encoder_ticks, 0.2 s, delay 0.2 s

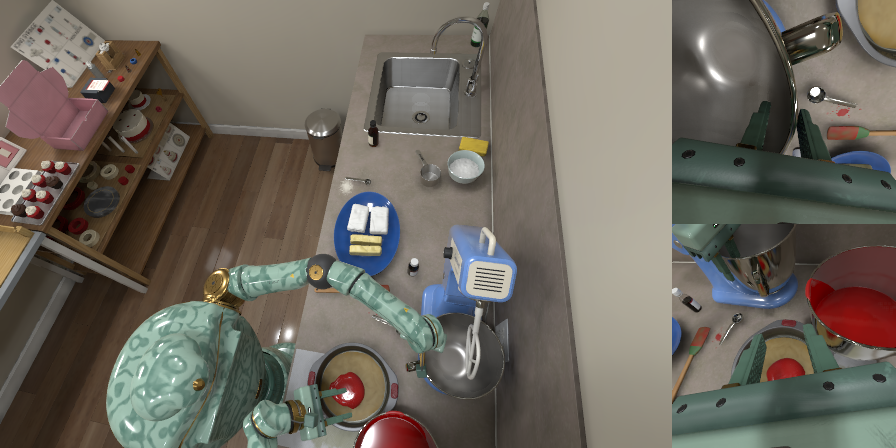R joints 122 24 -95 131 80 -91 120, 460 13 1138, 75 34 -57, 41 -91 0, 46. L joints 119 17 -116 50 142 -106 141, 648 216 1071, 8 12 -99, -98 20 -5, 33. Torso joints 302. Base. Camera 557 25 2130, -19 44 -88, 98 19 -12
3440,2317,965,3535,2954,1016,3414,46,3397,2238,733,2617,3668,843,3653,33,302,0,0,2048

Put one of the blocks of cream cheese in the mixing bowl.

3440,2318,966,3536,2955,1016,3414,46,3418,2237,737,2621,3683,825,3665,37,301,0,0,2048
